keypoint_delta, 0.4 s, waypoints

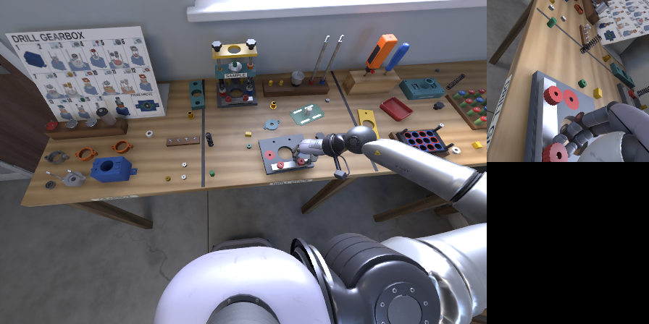R 196 572 297, 0 100 0, -89 0 46, 16, tips 12 25 104, 20 54 105, 5 53 105, -9 36 47. Base. Head -6 63. Camera 614, 0 89 46, 100 0 0

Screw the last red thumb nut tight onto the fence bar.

R500500500503501498495501503t500497500i500502500m500502500r500500500 B500500500 E500499
